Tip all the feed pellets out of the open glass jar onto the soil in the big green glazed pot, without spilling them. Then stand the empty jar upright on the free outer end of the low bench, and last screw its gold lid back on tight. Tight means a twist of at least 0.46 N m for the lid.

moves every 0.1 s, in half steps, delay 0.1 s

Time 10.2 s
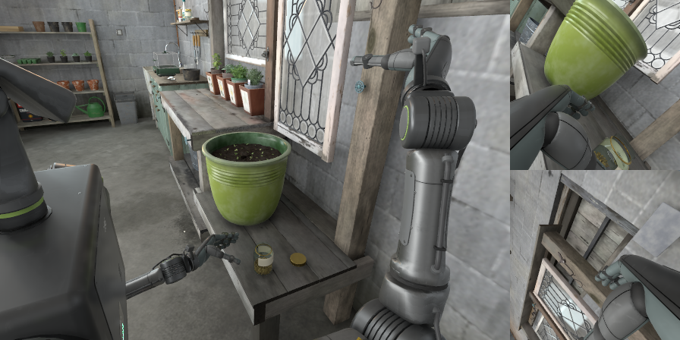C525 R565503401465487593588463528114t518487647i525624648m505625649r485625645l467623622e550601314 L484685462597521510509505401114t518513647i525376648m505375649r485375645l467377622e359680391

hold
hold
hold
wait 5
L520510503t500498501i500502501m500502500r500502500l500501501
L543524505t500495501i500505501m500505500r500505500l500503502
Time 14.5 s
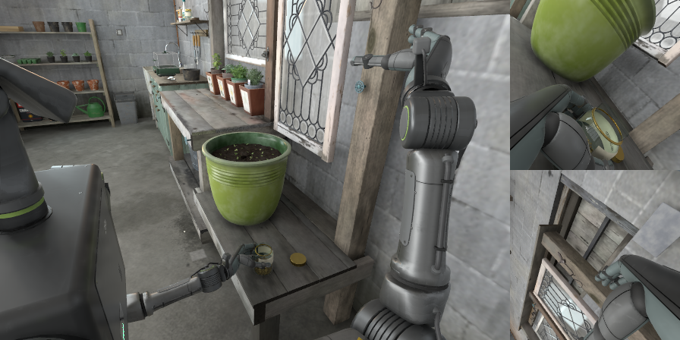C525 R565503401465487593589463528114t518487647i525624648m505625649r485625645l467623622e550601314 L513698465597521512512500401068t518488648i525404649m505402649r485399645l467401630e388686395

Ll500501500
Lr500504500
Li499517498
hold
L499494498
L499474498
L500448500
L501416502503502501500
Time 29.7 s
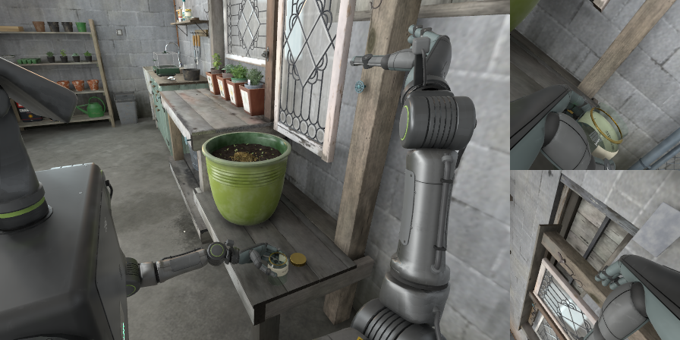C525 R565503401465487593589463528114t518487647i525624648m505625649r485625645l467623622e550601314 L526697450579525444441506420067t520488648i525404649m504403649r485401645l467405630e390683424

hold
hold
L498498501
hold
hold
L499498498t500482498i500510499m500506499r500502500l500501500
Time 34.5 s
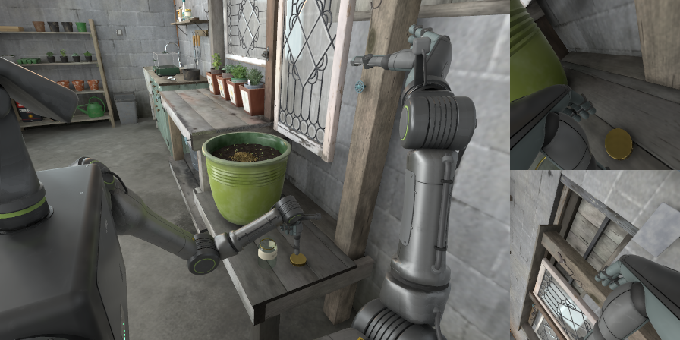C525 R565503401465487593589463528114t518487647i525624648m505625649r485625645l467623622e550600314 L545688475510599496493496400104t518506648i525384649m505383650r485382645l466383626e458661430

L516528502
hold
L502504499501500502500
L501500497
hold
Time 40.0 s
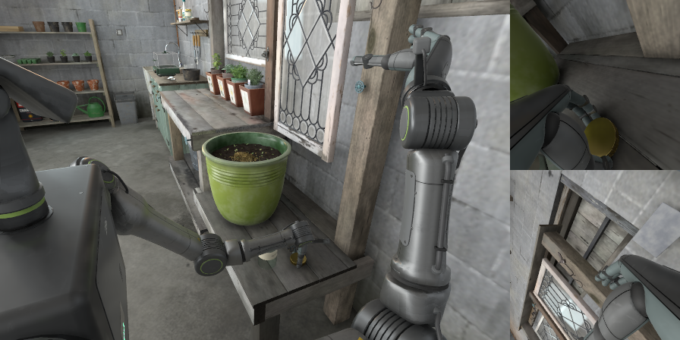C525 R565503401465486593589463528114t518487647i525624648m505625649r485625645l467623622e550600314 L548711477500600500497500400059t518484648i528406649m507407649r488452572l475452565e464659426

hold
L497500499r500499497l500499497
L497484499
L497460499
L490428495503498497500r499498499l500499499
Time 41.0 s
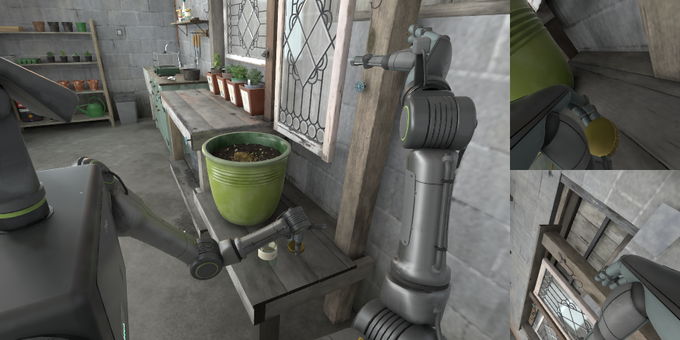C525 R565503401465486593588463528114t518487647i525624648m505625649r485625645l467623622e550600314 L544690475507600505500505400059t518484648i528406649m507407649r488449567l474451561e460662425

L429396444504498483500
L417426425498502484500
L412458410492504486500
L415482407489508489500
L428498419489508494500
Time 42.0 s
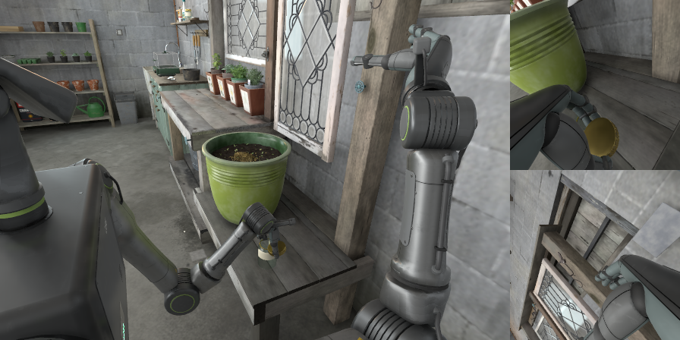C525 R565503401465486593588463528114t518487647i525624648m505625649r485625645l467623622e550600314 L521673452522597500498501400059t518484648i528406649m507407649r488448567l474451560e444675404

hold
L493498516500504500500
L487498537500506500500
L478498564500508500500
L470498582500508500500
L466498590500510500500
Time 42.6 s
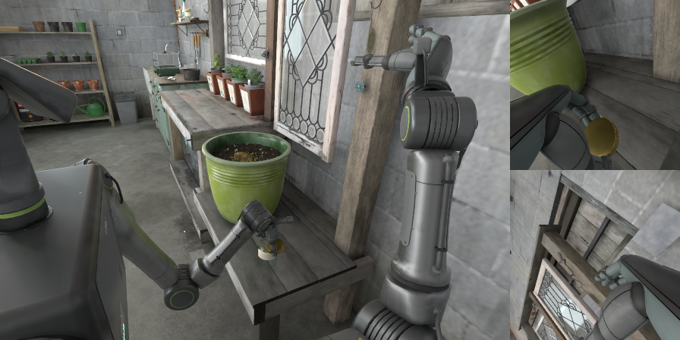C525 R565503401465486593589463528114t518487647i525624648m505625649r485625645l467623622e550601314 L520674456522598499495501400059t518484648i528406649m507407649r488448567l474451560e442675411

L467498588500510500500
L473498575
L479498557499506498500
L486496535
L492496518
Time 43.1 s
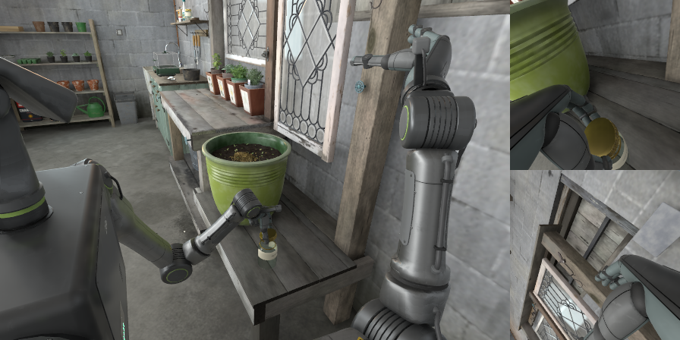C525 R565503401465487593589463528114t518487647i525624648m505625649r485625645l467623622e550600314 L514674472522598498489500401059t518484648i528406649m507407649r488448567l474451560e432674433

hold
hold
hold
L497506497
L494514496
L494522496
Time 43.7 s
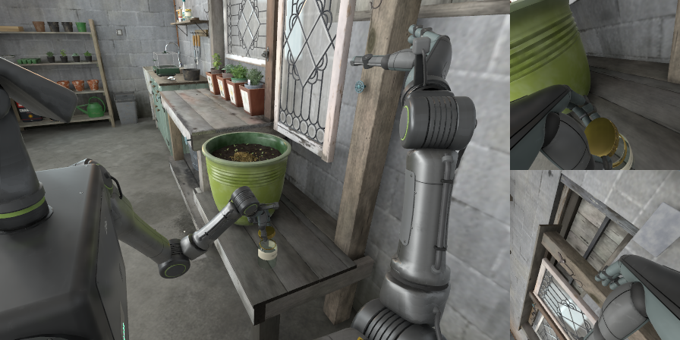C525 R565503401465487593589463528114t518487647i525624648m505625649r485625645l467623622e550600314 L513674475522597498489500401059t518484648i528406649m507407649r488448567l474451560e430673437

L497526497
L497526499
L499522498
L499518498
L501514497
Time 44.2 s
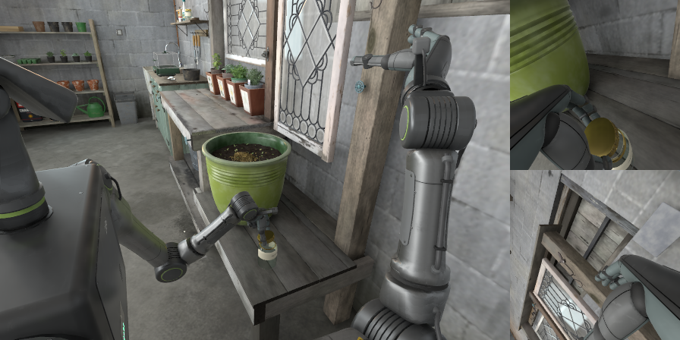C525 R565503401465487593589463528114t518487647i525624648m505625649r485625645l467623622e550600314 L513679474522597498489500401059t518484648i528406649m507407649r488448567l474451560e427675434

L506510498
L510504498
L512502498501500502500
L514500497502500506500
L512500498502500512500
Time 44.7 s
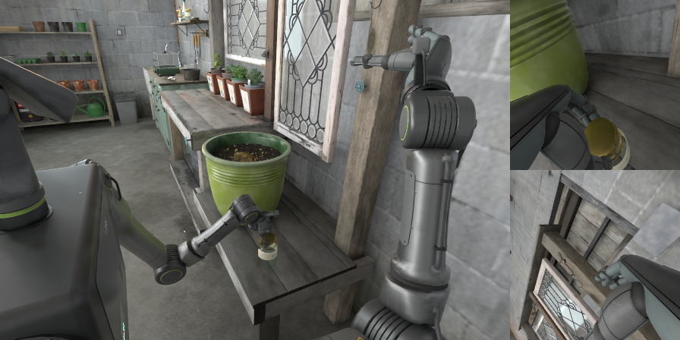C525 R565503401465487593589463528114t518487647i525624648m505625649r485625645l467623622e550600314 L514681474522597498489500401059t518484648i528406649m507407649r488448567l474451560e428675432

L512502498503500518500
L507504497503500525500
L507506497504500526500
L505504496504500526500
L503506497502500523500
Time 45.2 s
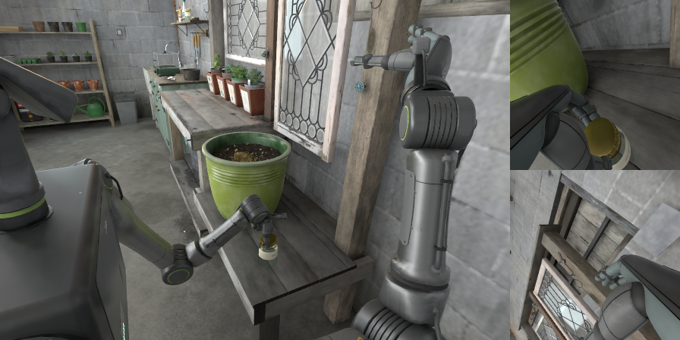C525 R565503401465487593589463528114t518487647i525624648m505625649r485625645l467623622e550601314 L515682474510599499489500401059t518484648i528406649m507407649r488448567l474451560e435673430

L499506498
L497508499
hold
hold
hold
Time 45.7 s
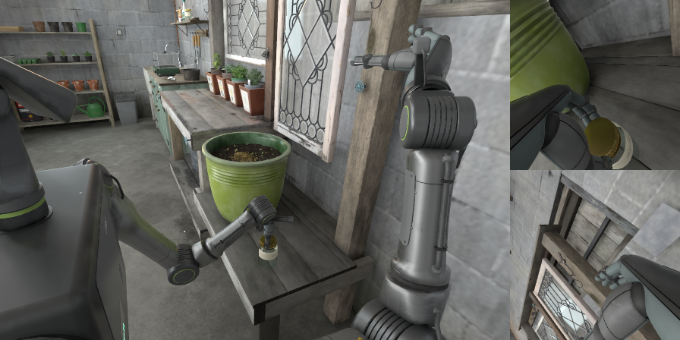C525 R565503401465487593588463528114t518487647i525624648m505625649r485625645l467623622e550600314 L516683474500600500489500401059t518483648i528406649m507407649r488448567l474451560e439672429

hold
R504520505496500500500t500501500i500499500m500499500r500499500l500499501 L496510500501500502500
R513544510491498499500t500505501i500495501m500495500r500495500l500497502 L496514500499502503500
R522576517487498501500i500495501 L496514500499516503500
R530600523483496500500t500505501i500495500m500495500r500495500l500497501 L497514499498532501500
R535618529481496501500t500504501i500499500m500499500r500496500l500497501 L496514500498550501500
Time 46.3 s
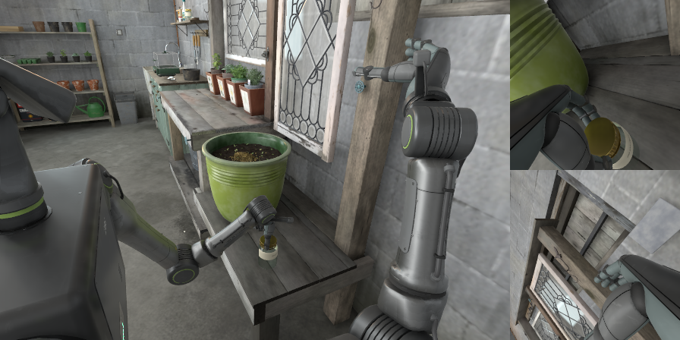C525 R567511403464491593588464530110t518492648i525619649m505620649r485620645l467619624e550603314 L515684474499600500485500401059t518484648i528406649m507407649r488448567l474451560e439672429

R538626532477496500500t500510502i500496501m500498500 L496514500498562501500
R538630532477496500500t500500499i500499500m500499500r500499500 L496514500498570501500
R538630532476496499500t500504500i500496500m500498500 L496514500498574501500t500468494i499517498
R538632531476496499500t500509501i500494500m500496500 L496514500497576499500
R538632532476496499500t500497500i500502500m500499500 L496514500497578499500
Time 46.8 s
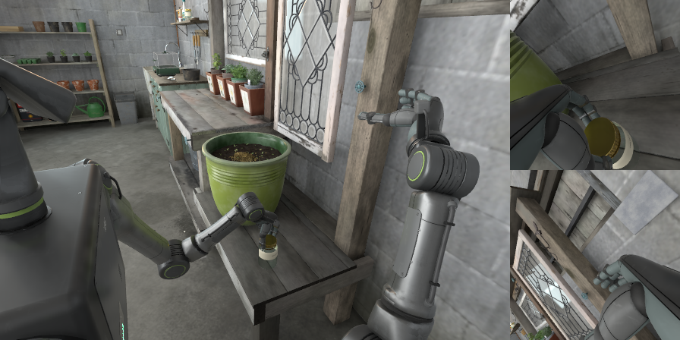C525 R575537409462505592587469538100t518499649i525614650m505617649r485617645l468613627e546615313 L516684474499600501445500417059t518484648i528406649m507407649r488448567l474451560e430673436

R538632531477496500500t500494499 L496514500497578499500
R535634529477494500500 L496514500497578499500
R530636529477494500500 L496514500497576499500
R525636527477494500500 L496514500497576499500
R520638524478492500500 L495514498498576501500
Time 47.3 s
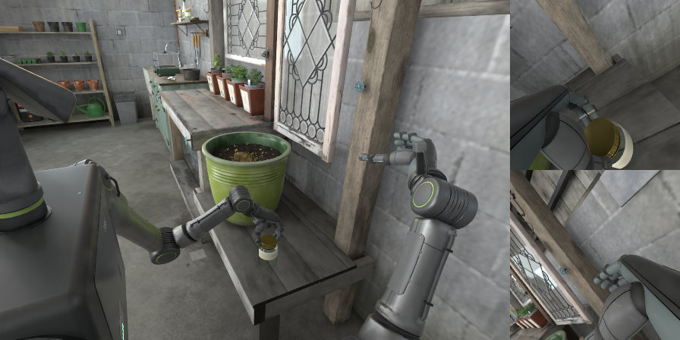C525 R582564415458519589586476545104t518495648i525617650m505617649r485617645l468613627e542624314 L516684474500600501410500456059t517484648i528406649m507407649r488448567l474451560e419670449

R514638520478492500500 L493514498496576501500
R507640519480490499500 L496514500496576501500
R502640516480490499500 L494514500496576501500
R497642514483488500500 L494514500497576499500
R492642512483488500500 L495514498498576501500
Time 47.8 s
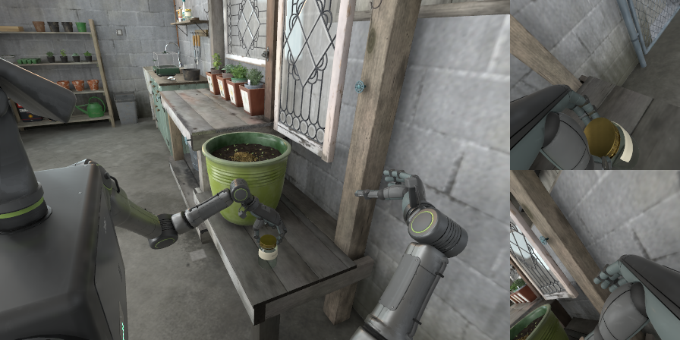C525 R584593419453531583582482554104t518495648i525617650m505617649r485617645l468613627e537631315 L516684474500600501400500506059t517484648i528406649m507407648r488448567l474451560e415663461

R485642510485486501500 L493514498498576501500
R479640506485486501500 L495514498496576501500
R474640504487484501500 L494514500496576501500t504468493
R468638501487484501500 L494514500498574501500
R463638499490482502500 L494512500498568501500
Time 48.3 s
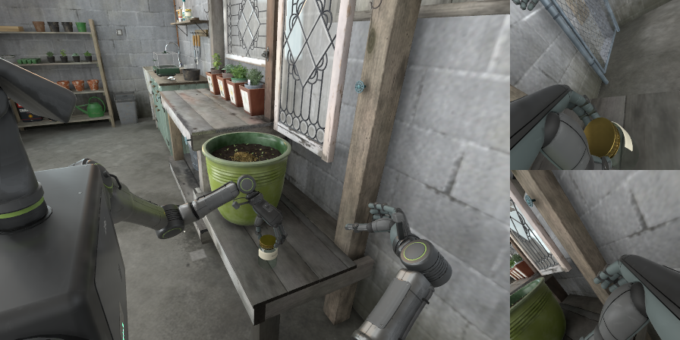C525 R580622421445538574577488563104t518495648i525617650m505617649r485617645l468613627e530639315 L516684474501600500416500555059t517484648i528406649m507407649r488448567l474451560e420656467

R459636499490482502500 L495512498499558503500
R456636498490482502500 L495512498499540503500
R456634498490482502500
R455636496490482502500
R455634496492482501500
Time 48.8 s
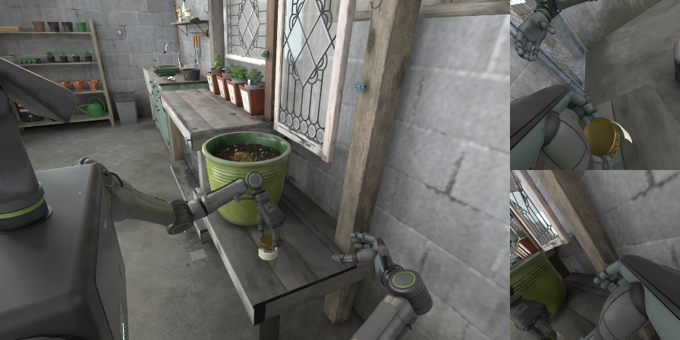C525 R572650420436542564568494573104t518495648i525617650m505617649r485617645l468613627e524647315 L517684474501600500438501578059t518483648i528406649m507407649r488448567l474451560e428652468

R457630495492482501500
R462620495492484501500
R467598498492486501500
R474574499494490500500
R484544498
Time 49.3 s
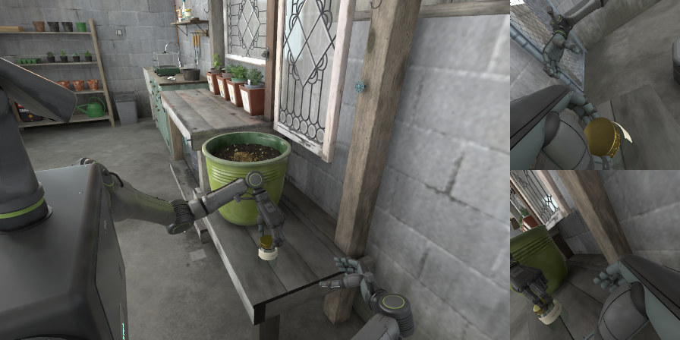C525 R564674419429545554560499580104t518495648i525617650m505617649r485617645l468613627e521649317 L517684474501600500438501578059t518483648i528406649m507407649r488448567l474451560e429652468

hold
R497506497
hold
hold
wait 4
R499496496
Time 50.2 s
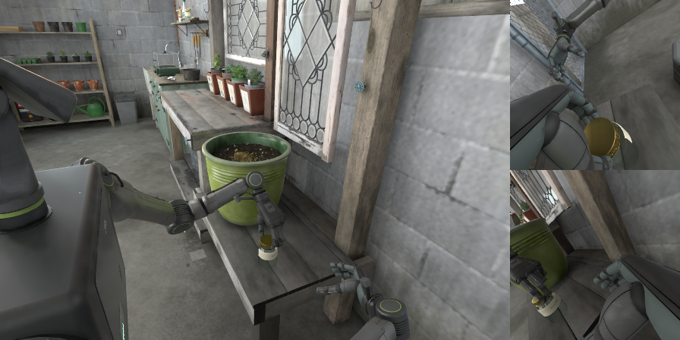C525 R562678419428545552558500581104t518495648i525617650m505617649r485617645l468613627e520649318 L517684474501600500438501578059t518483648i528406649m507407649r488448567l474451560e429652468

hold
hold
R499498498
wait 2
L496506500
L498500501500498500500
L500490500500492500500
L499482498502482499500
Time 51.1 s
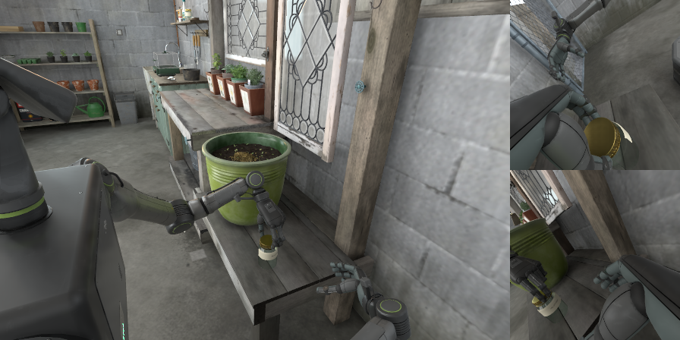C525 R562678419428545552558500581104t518495648i525617650m505617649r485617645l468613627e520649318 L517684474500600499438501578059t518483648i529406649m507407649r488448567l474451560e429652468

L502476495502470499500
L505472492502460499500
L510478487500454500500
L513488484500450500500
L514494482500448500500
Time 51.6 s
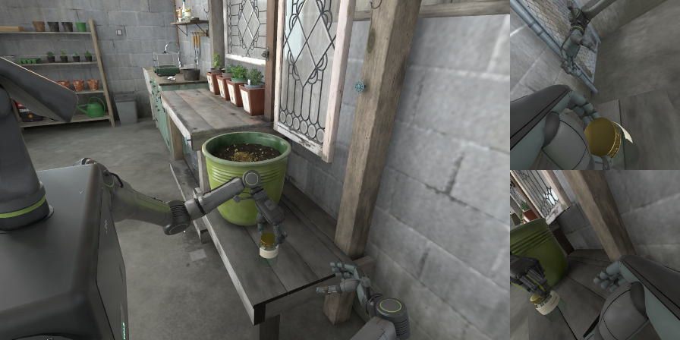C525 R562678419428545552558500581104t518495648i525617650m505617649r485617645l468613627e520649318 L517681474500600500424500565059t518484648i529406649m508407649r488448567l474451560e425653469

L516494481500448500500
L516494481500448500500
L516496481500448500500
L518496480501448497500
L517496483501448497500
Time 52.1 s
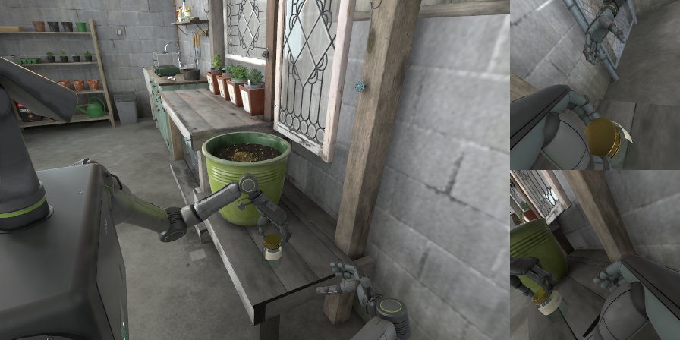C525 R562678419428545552558500581104t518495648i525617650m505617649r485617645l468613627e520649318 L521680470500600500406500533059t518484648i529406649m508407649r488448567l474451560e423658464

L516496481502450499500
L517496483502450499500
L518496480500448500500
L517496483500448500500
L516496481500448500500
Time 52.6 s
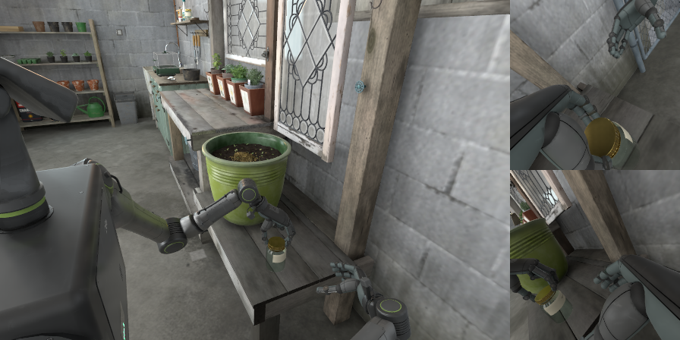C525 R562678419428545552558500581104t518495648i525617650m505617649r485617645l468613627e520649318 L524680467500600500400500498059t518484648i529406649m508407649r488448567l474451560e425664455

L516496481502448499500
L518496480502448499500
L516496481503448501500
L516496481503448501500
L516496481503450501500
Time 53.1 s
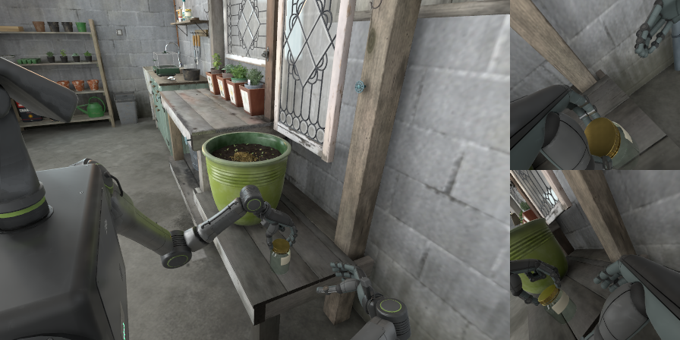C525 R562678419428545552558500581104t518495648i525617650m505617649r485617645l468613627e520649318 L528680464501600500407500463059t518484648i529406649m508407649r488448567l474451560e431670443

L518496480502450499500
L516496481500450500500
L516496481501448502500
L517496483501448502500
L519494482503448501500
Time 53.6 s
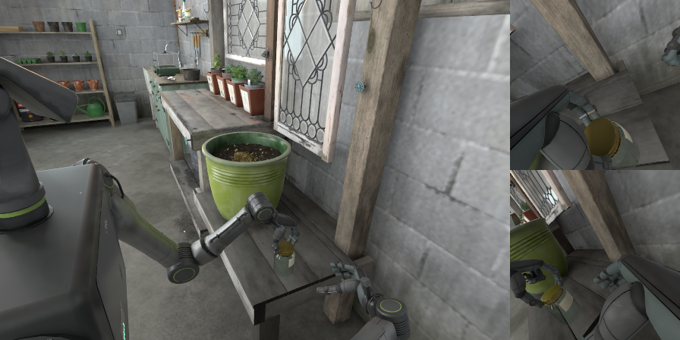C525 R562678419428545552558500581104t518495648i525617650m505617649r485617645l468613627e520649318 L531680461500600500426500433059t518484648i529406649m508407649r488448567l474451560e440672429

L519496482503448501500
L516496481503448501500
L516496481500448500500
L516498481500450500500
L515498483500452500500
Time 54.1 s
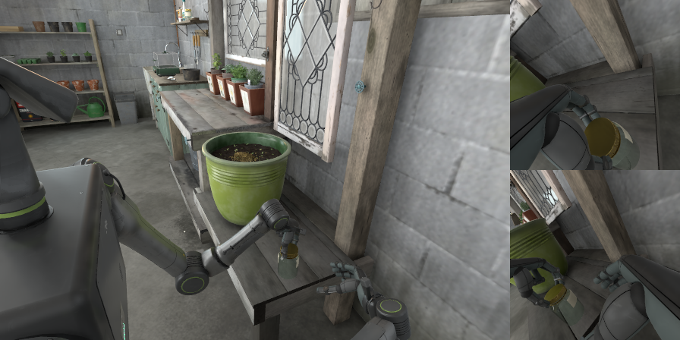C525 R562678419428545552558500581104t518495648i525617650m505617649r485617645l468613627e520649318 L535680457500600500455500411059t518484648i529406649m508407649r488448567l474451560e450670417

L512506487503458501500
L507512491503464501500
L502518495501472502500
L499518498500478500500
L499512498500486500500
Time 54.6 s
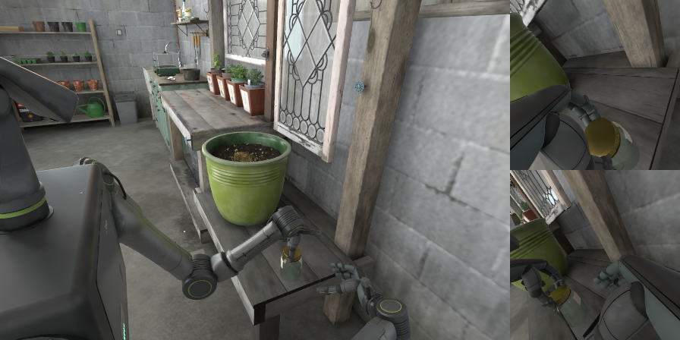C525 R562678419428545552558500581104t518495648i525617650m505617649r485617645l468613627e520649318 L537682455500600500482500402059t518484648i529406649m508407649r488448567l474451560e457667411

hold
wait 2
L498500501
hold
R497500499
R497506499e506500504 Le504504505
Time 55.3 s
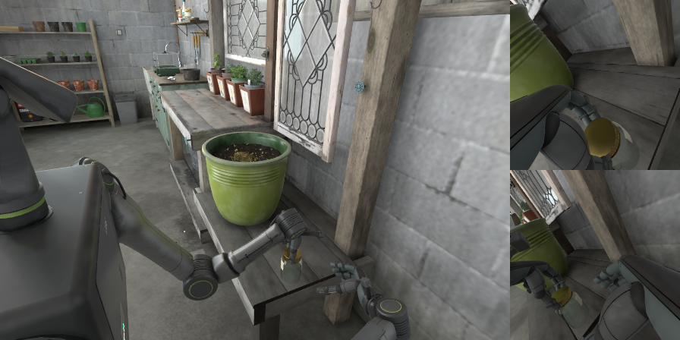C525 R562678419428545552558500581104t518495648i525617650m505617649r485617645l468613627e520649318 L537684455500600500488500401059t518484648i529406649m508407649r488448567l474451560e458667410

R497516499e506510504 L498498501e509512507
R497528499e506522504 Le513520510
R499536498e506532504 Le518528512
R499542498e506540504 Le520532514
R499544498e505542502 Le520534514
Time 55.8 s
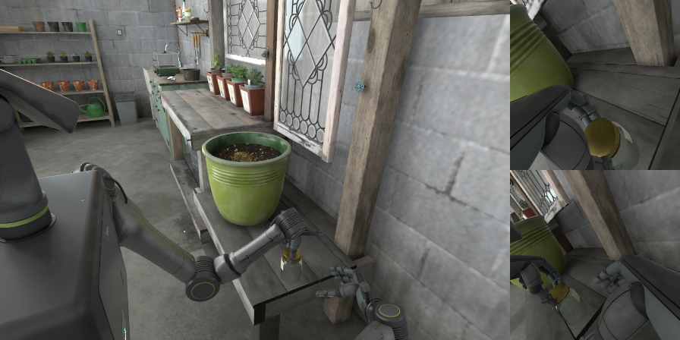C525 R562683419428545552558500581104t518495648i525617650m505617649r485617645l468613627e520652318 L537684455500600500488500401059t518484648i529406649m508407649r488448567l474451560e459669411

R497544499e505542502 Le520532514
R497540499e505538502 L499500498e520528512
R497534499e505532502 Le517524511
R497524499e506522504 Le512518508
R497514499e506514504
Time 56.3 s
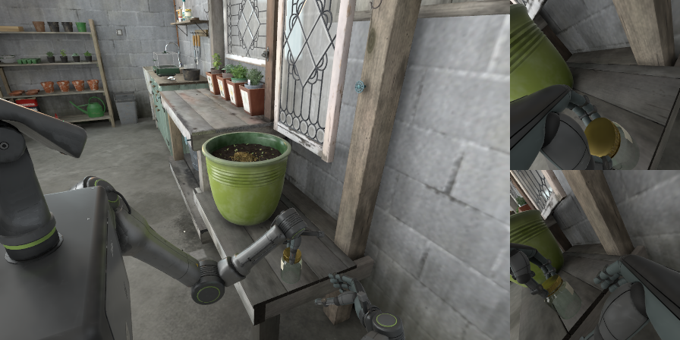C525 R562692419428545552558500581104t518495648i525617650m505617649r485617645l468613627e520661318 L537684455500600500488500401059t518484648i529406649m508407649r488448567l474451560e463675413

hold
hold
hold
hold
R488500518t500502500i500498500m500498500r500498500l499503499 L498502501
R474504538t500503501i500499500m500499500 L497504499
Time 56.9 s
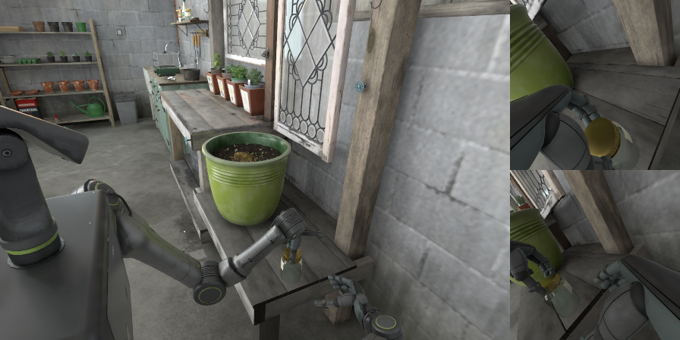C525 R562693419428545552558500581104t518495648i525617650m505617649r485617645l468613627e520664318 L537684455500600500488500401059t518484648i529406649m508407649r488448567l474451560e464677414

R454508565t500509501i500497500m500497500
R442512583t500501500i500499500m500499500
R434514594t500502500m500499500
R431514599t500496499
R434514596
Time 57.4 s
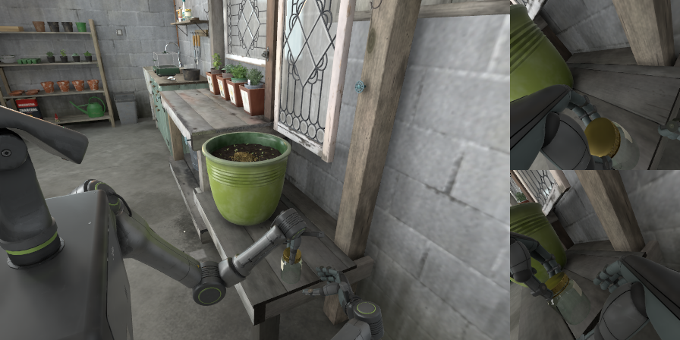C525 R553695433427545552558500581097t518500649i525614650m505614649r485615645l467616626e516662326 L537684455500600501488501401059t518484648i529406649m508407649r488448567l474451560e463677414

R437512591
R443510580498500501500
R449508569
R461504554
R469502542
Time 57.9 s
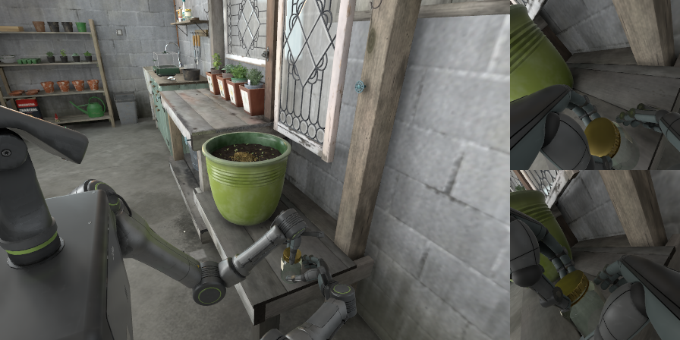C525 R541698450427545551558501582100t518497648i525614650m505614649r485615645l467616626e512655339 L537684455500600501488501401059t518484648i529406649m508407649r488448567l474451560e463677414

R480498525
hold
R494498502
hold
hold
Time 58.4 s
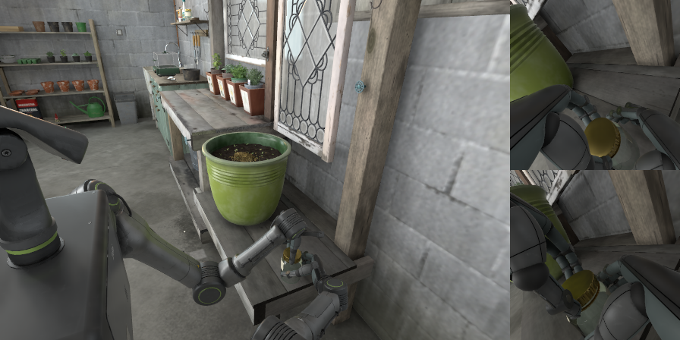C525 R538699454427545552558501581100t518497648i525614650m505614649r485615645l467616626e512650343 L537684455500600501488501401059t518484648i529406649m508407649r488448567l474451560e463677414

hold
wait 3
R496494495
hold
hold
hold
